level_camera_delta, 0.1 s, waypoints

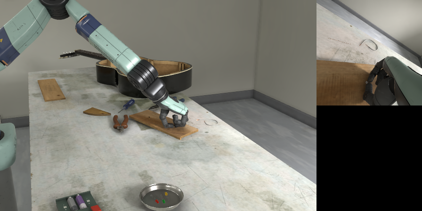R 52 468 1126, -2 100 8, 97 0 22, 0, tips 18 37 105, 19 54 107, 7 44 67, -10 41 60, -22 41 54. Camera 473, 0 32 95, 100 1 0

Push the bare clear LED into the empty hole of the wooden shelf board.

R500501500500500500513t500489502i498511501m500500505r500500504l501498503
